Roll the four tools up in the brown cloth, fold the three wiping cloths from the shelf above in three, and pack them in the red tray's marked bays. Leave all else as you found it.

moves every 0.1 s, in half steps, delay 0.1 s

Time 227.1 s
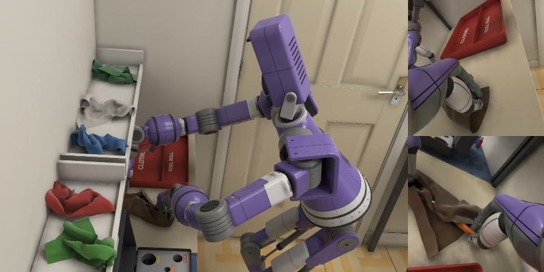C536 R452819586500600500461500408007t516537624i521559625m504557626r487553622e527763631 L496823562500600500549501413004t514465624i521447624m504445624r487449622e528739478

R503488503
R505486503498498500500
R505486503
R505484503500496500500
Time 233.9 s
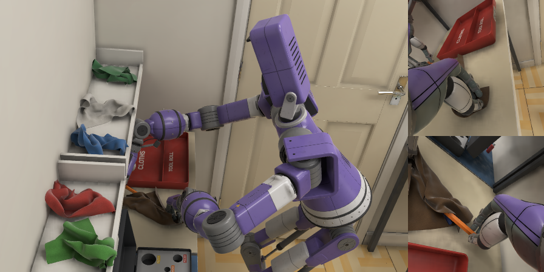C536 R451813589484598508473503404006t517537624i521559625m504557625r487552622e530764638 L505822558499600500549500413005t514465624i521446625m504444625r487449622e534741472

hold
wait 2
L506514493
L511512490
L514512487499498498500
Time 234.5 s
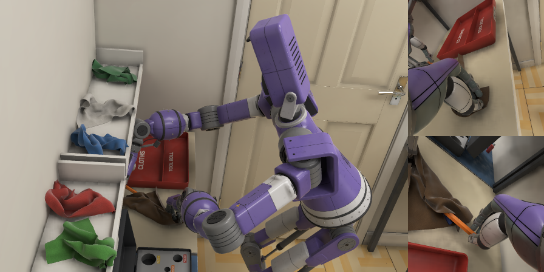C536 R451813589484598508473503404006t517537624i521559625m504557625r487552622e530764638 L505822558500600500549500413005t514465624i521446625m504444625r487449622e534741472

L514512487
L514514487499496498500
L514512487
L514512487
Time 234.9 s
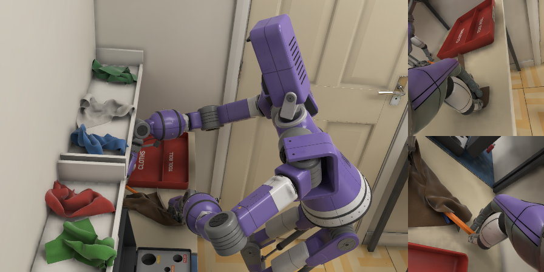C536 R451813589484598508473503404006t517537624i521560625m504557625r487552622e530764638 L507822557500600501550501413005t514465624i521446625m504444625r487449622e535742470

L514512485499498498500
L514514485499496498500
L514514487
L514512487
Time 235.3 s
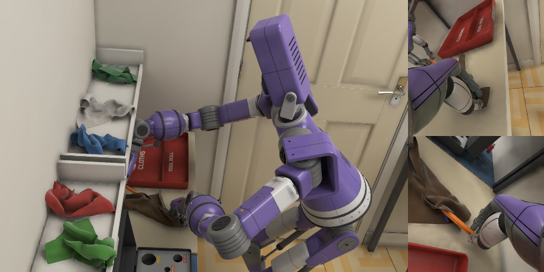C536 R451813589484598508473503404006t517537624i521559625m504557625r487552622e530764638 L509822555500600501551501414005t514465624i521446625m504443625r487449622e537743467

L514512487497498497500
L514512485497496497500
L514512485
L514512485
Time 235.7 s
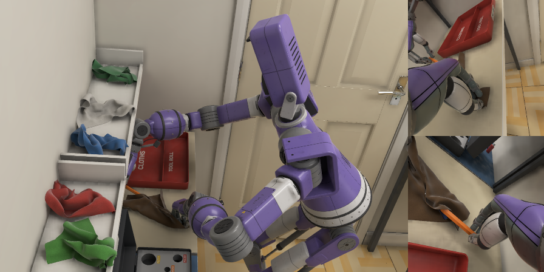C536 R451813589484598508473503404006t517537624i521559625m504557625r487552622e530764638 L511822553500600500553500415005t514465624i521446625m504443625r487449622e539743466

L514512487499498498500
L514512487499496498500
L514512487
L513512489
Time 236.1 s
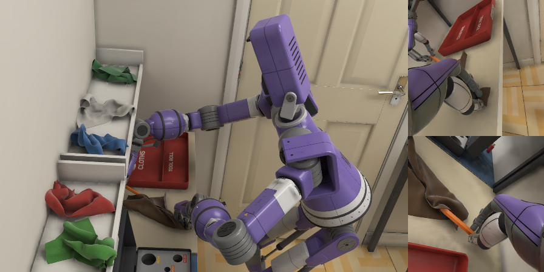C536 R451813589484598508473503404006t517537624i521559625m504557625r487552622e530764638 L513822551500600500554500416005t514465624i521446625m504443625r487449622e541743464

hold
hold
hold
hold
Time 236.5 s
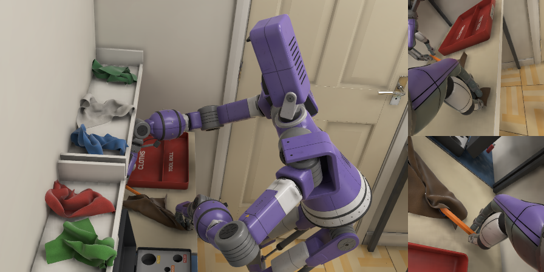C536 R451813589484598508473503404006t517537624i521559625m504557625r487552622e530764638 L514822550500600500554500416006t514465624i521446625m504443625r487449622e542743463

R500500500500498502500
R500500502500496502500
R500500502500494500500
R497500503502492500500
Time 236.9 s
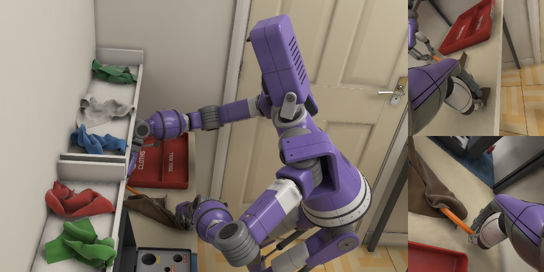C536 R451813589483598507475503403006t517537624i521560625m504557625r487552622e530764638 L514822550500600500554500416006t514465624i521446625m504443625r487449622e542743463

R497500503502492500500
R499502504500490500500
R501500504500490500500
R501502504500490500500
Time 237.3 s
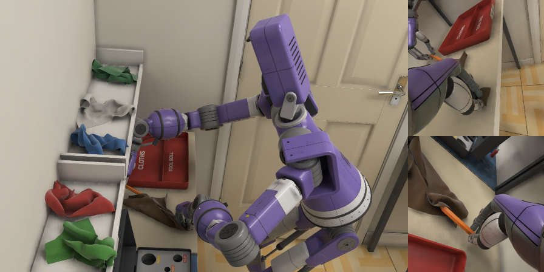C536 R451813590482598506481503402006t517537624i521560626m504557625r487552622e529763638 L514822550500600500554500416005t514465624i521446625m504443625r487449622e542743463

R499500504500490500500
R500502502500488498500
R499500504500488498500
R499500504500490500500
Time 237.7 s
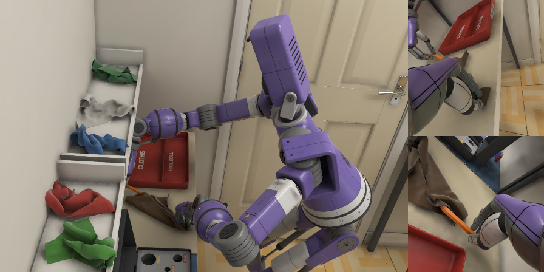C536 R451813591482598505489503401006t517537624i521560626m504557625r487552622e528762637 L514822550500600500554500416005t514465624i521446625m504443625r487449622e542743463

R499500504500490500500
R501502504500490500500
R499502504500490500500
R499502504500492500500
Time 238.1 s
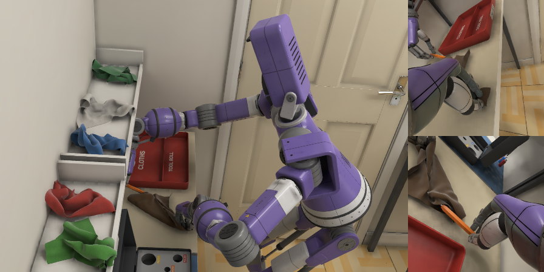C536 R451813591482598504495503400006t517537624i521560626m504557625r487552622e527761636 L514822550500600500554500416005t514465624i521446625m504443625r487449622e542743463

hold
R500500502502496500500t499518494i500487495
hold
hold
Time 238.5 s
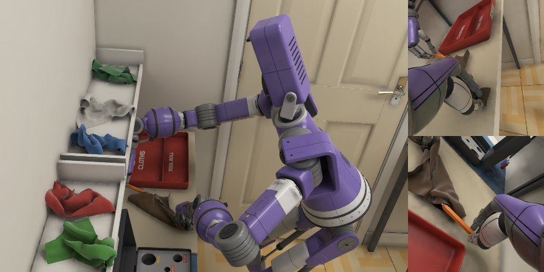C536 R451813592481598504499503400006t518537624i521560626m504556625r487552622e526760635 L514822550500600500554500416005t514465624i521446625m504443625r487449622e542743463

hold
hold
hold
hold
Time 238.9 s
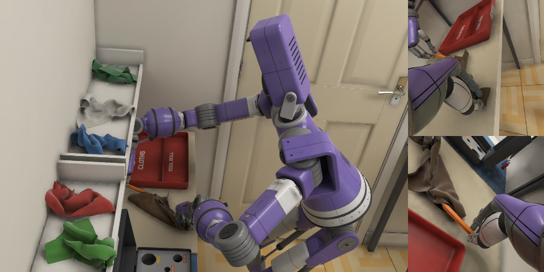C536 R451813592481598504499504400006t518537625i521560626m504556625r487552622e526760635 L514822550500600500554500416005t514465624i521446625m504443625r487449622e542743463

hold
Rt497518492
hold
hold
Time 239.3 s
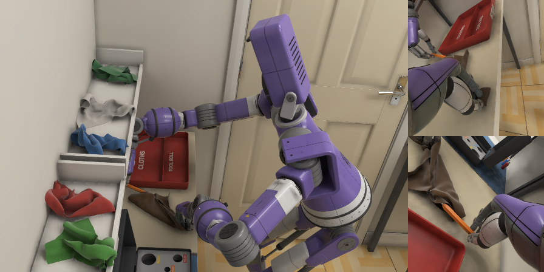C536 R451813592481598504499504400006t518537624i521560626m504556625r487552622e526760635 L514822550500600500554500416005t514465624i521446625m504443625r487449622e542743463

hold
hold
hold
hold
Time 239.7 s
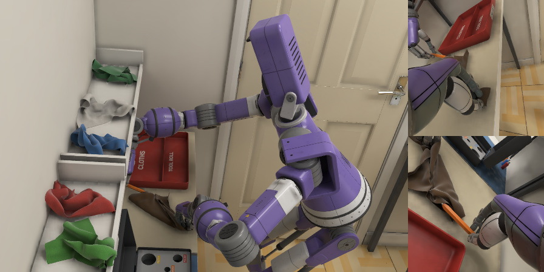C536 R451813592481598504499504400006t518537624i521560625m504556625r487552622e526760635 L514822550500600500554500416005t514465624i521446625m504443625r487449622e542743463

hold
hold
hold
hold
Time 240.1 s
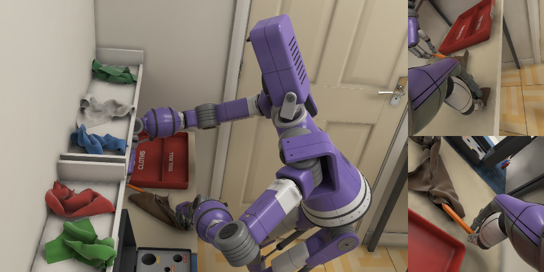C536 R451813592481598504499504400006t518537624i521560625m504556625r487552622e526760635 L514822550500600500554500416005t514465624i521446625m504443625r487449622e542743463

hold
Rt496518493m500494498
hold
hold
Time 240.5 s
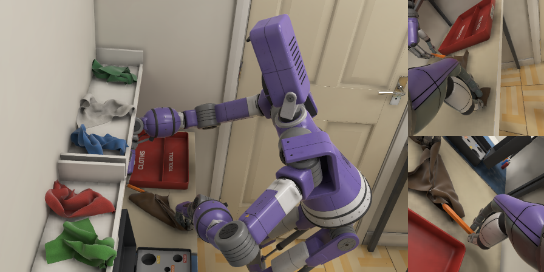C536 R451813592481598504499504400006t518537624i521560625m504556625r487552622e526760635 L514822550500600500554500416005t514465624i521446625m504443625r487449622e542743463

R500500498499500498500
R500502498
R501506496499502496500
R503510495500504494500
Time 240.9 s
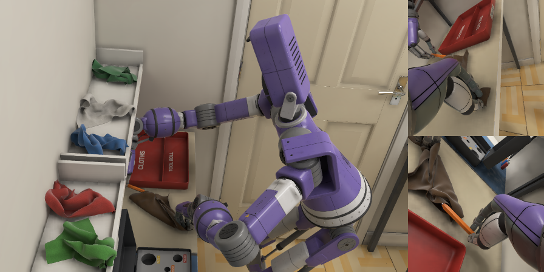C536 R451813592482598503499503400006t517537624i521559625m504556625r487552622e526760635 L514822550500600500554500416005t514465624i521446625m504443625r487449622e542743463

R504510493498506493500 L503512495
R504512493498506493500
R504512493498506491500
R506512493498506491500
